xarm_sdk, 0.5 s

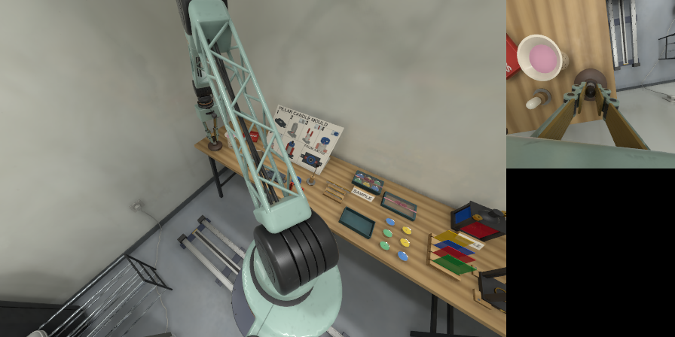R 800 -417 860, -1 0 -100, 31 95 0, 24. Camera 27 148 1586, 40 -52 -75, -79 -61 0
arm.set_servo_cartesian([800.0, -416.7, 860.2, -179.9, -0.4, 161.7])
arm.set_gripper_position(118)

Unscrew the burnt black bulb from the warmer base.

arm.set_servo_cartesian([802.9, -416.9, 860.2, -179.9, 0.0, 209.9])
arm.set_gripper_position(72)
